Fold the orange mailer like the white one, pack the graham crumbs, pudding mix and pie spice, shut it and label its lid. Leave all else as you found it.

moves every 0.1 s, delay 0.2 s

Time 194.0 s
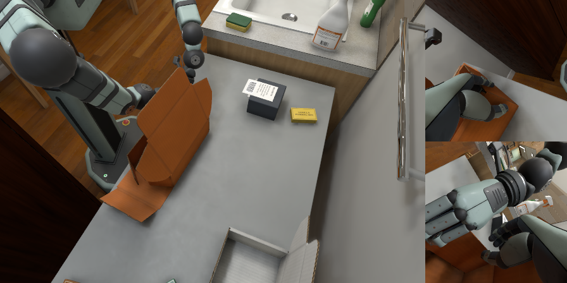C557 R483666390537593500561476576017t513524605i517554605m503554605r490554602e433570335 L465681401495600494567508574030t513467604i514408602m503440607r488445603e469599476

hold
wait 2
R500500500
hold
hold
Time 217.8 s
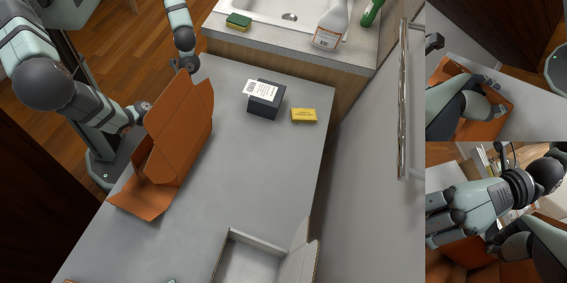C557 R485669388546588514554460573000t512534605i517541605m504541605r489538602e429581331 L466682399503599512566489574017t512468605i523424604m505452602r491457595e465596464

hold
hold
Ri500499500
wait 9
Rt501503499
hold
hold
hold
Lt496495498m500504498r500505498
Lt495494497
Lt494493497
Lt495492497r500504498
Lr500503498
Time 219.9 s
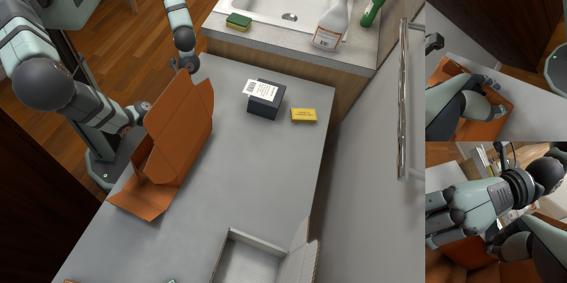C557 R485669388546588514555460573000t512533605i517541605m504540605r489538602e429581331 L465683399503599512566489574018t511470605i523424604m505453601r491458595e465596464

Lt496492497m500502499r500502498
hold
hold
hold
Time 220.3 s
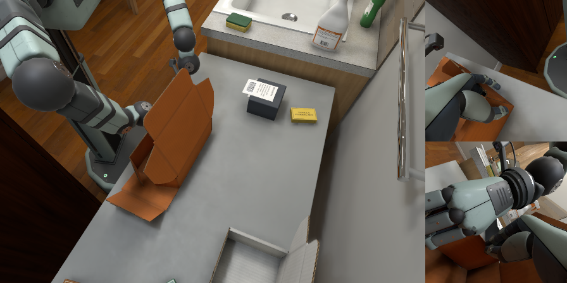C557 R485669388546588514555460574000t512533605i517541605m504540605r489538602e429581331 L465683399503599512566489574018t511470605i523424604m504453601r491458594e465596464

L500504501
Lt496493497
L501503500m500501499
L502503499
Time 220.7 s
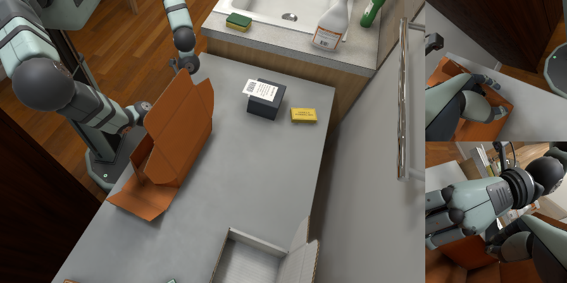C557 R485669388546588514555460574000t512533605i517541605m504540605r489538602e429581331 L465683399503599512566489574019t510470605i523424604m504453601r491458594e465596464

Ri501500500 L503503499
Rt500503499 L503502498
L504502498
hold
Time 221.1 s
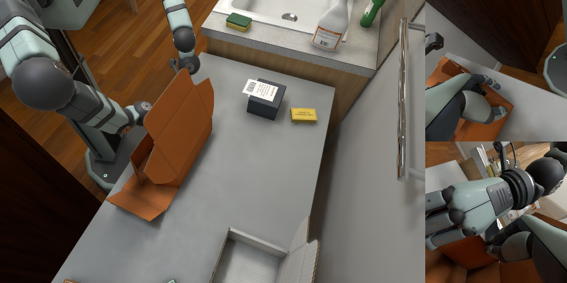C557 R485669388546588514555460574000t512534604i518541605m504540605r489538602e429581331 L465683399503599512567489574019t511470604i523424604m504453601r491458594e464596463

hold
hold
L503501498500497500500
L503501498500495500500
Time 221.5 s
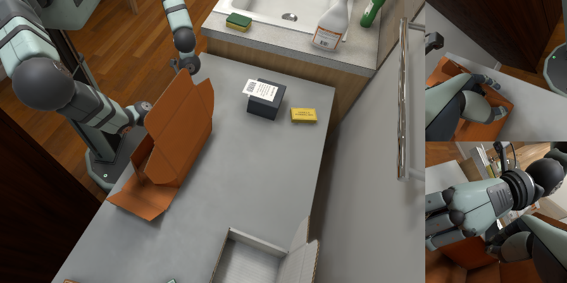C557 R485669388546588514555460573000t512533604i518541605m504540605r489538602e429581331 L466683399503599512567489574019t511470604i523424604m504453601r491458594e464596463

L502501498500494500500
L502501499500494499500
L502501499500494499500
L502501499500494500500e501507503
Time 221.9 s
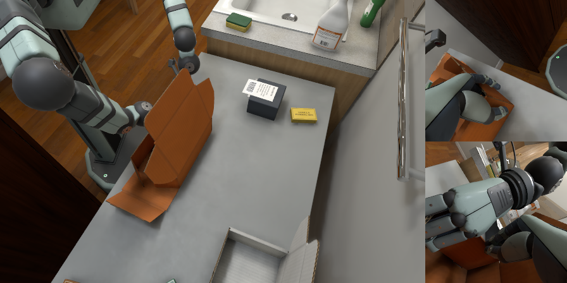C557 R485669388546588514555460573000t512533604i518541605m504540605r489538602e429581331 L466683399502599512561489578019t511470604i523424604m504453601r491457594e465597465

hold
Lt496493497
hold
hold
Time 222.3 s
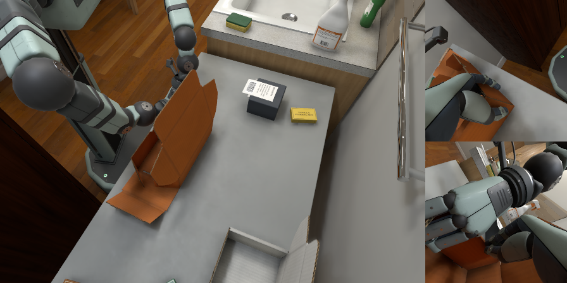C557 R485669388546588514555460573000t512533604i518541605m504540605r489538602e429581331 L466683399502599513558489581019t510471604i523424604m504453601r491457594e465598467

Lm500498500r500496502
Ri500499500 Lr501496502
Lm501498500r501496502
Lm501498500r501496502
Lm501498500r500495502
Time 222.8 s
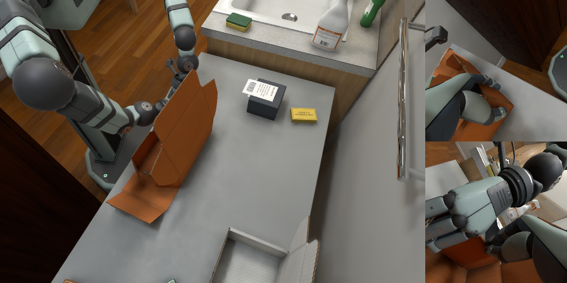C557 R485669388546588514555460573000t512533604i518541605m504540605r489538602e429581331 L466683399502599513558489581020t510470604i523424604m504451601r491454596e465598467

Lm500498500
hold
Rt501503499
hold
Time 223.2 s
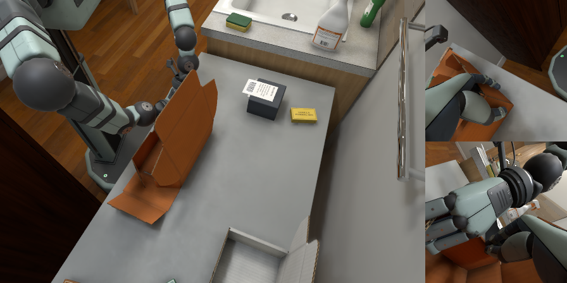C557 R485669388546588514555460573000t512534604i518542605m504540605r489538602e429581331 L466683399502599513557488581020t509469603i523424604m505449601r492448598e465598467

hold
Lm500497499r499499500
L500499499m500496499
Lm500495499
hold
Lt497494497m500498501
Lm500501502
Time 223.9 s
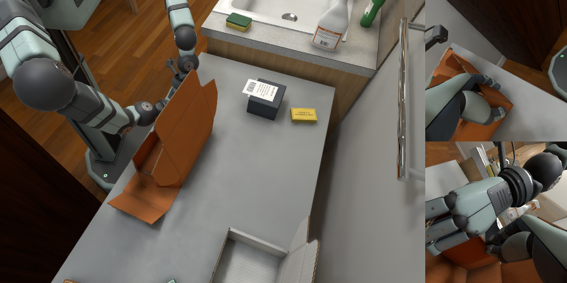C557 R485669388546588514555460573000t512534604i518542605m504540605r489538602e429581331 L466683399502599513557488581022t508469603i523424604m504445600r491447598e466598467

Lt499494499m499505501r499504501
Ri500498499 Lt500489498m499508496r499508496
Lr499508496
Rt501504499 Lm500504497r500508496
Lr501507496
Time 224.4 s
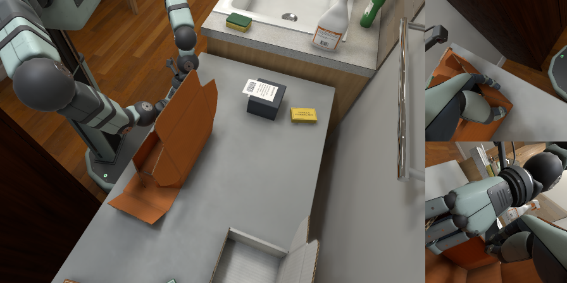C557 R485669388546588514555460573000t512534604i518542605m504540605r489538602e429581331 L466683399502599513557488581018t509468604i523424604m503451598r489454596e466598467

hold
Lm500503498
hold
hold
hold
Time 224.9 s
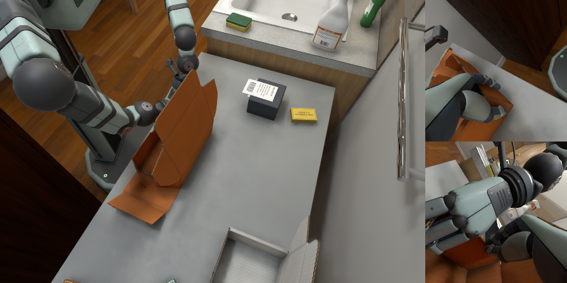C557 R485669388546588514555460573000t512535604i518543605m504540605r489538602e429581331 L466683399502599513558488581018t509468605i523424604m503451598r490455595e465598467

L500501499501499500500
R496513499 L500503499502499499500
L500504499502500499500
L500505499503500499500
L501506499503500499500
